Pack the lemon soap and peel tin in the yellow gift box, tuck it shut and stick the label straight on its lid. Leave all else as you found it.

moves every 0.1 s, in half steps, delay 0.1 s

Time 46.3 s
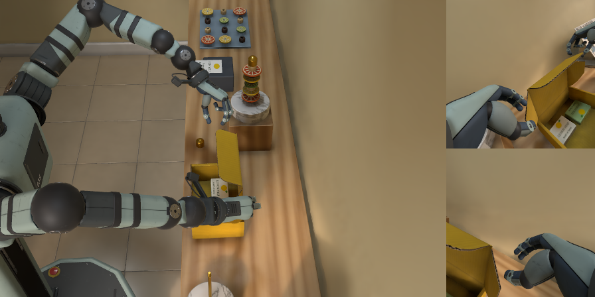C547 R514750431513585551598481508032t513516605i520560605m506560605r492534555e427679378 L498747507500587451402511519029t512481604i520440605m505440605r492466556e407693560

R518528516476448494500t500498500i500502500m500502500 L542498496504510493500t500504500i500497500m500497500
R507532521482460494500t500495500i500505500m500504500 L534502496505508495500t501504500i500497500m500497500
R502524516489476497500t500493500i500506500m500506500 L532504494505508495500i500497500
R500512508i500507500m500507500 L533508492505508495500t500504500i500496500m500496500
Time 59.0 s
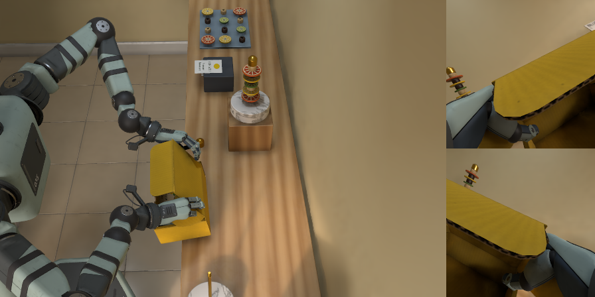C547 R479774447539578548589455502044t513511604i520567605m505567605r492534555e429731353 L476772490546578458412546488044t512489604i520432605m505432605r492467555e409716567

R521528509500498515500 L521530495500502516500
R519528510500500515500r500499501 L519532493500502515500
R517528510499500513500 L517532494500502515500t499500500r500501502
R513528509500500510500r500499500 L511532495499502513500
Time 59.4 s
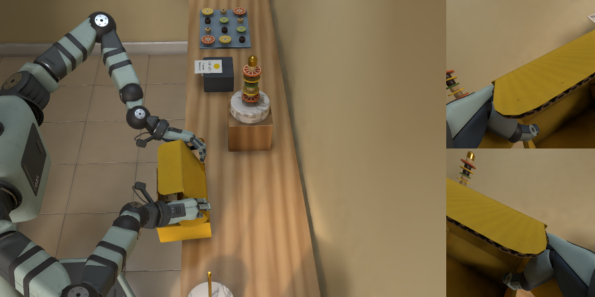C547 R483775447530583547594465502043t513511604i520567605m505567605r492533556e431728355 L479773490537582457407536488044t513489604i520432605m505432605r492467555e411709564

L505530495
L500528494
hold
Rr500501500
R500524508i500497500m500497500 L501526496i500503500m500503500r500500501
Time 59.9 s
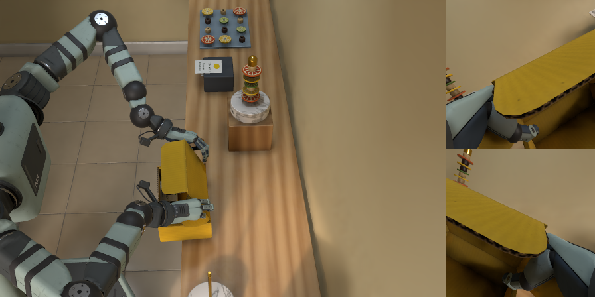C547 R484775447527584548595468502043t513511604i520567605m505567605r492533556e432726356 L480773490534584457406532488044t513489604i520432605m505432605r492467555e412707562

R504520507i500495500m500495500 L505524495i500505500m500505500
R510516506i500495500 L509520496m500505500
R512514505i500495500m500496500 L512516497i500505500m500505500
R515510502i500495500m500496500 L514512499i500505500m500505500
R517508502i500495500m500496500 L516510500m500505500
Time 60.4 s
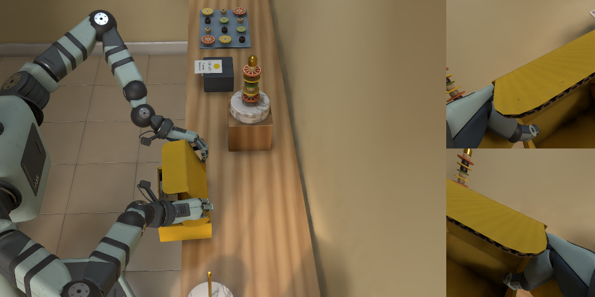C547 R484775447527583548595468502038t513511604i520562605m505562605r492534556e432726356 L481773490534584457406532489039t513489604i520437605m505437605r491467556e412707562

R519506501i500495500m500496500 L518506500500500500500i500504500m500505500r500499500
R515500500i500495500m500496500 L516502498i500504500m500505500
R510496500i500495500m500496500 L512498497i500504500m500506500
R509494502i500494500m500496500 L510494498i500504500m500506500
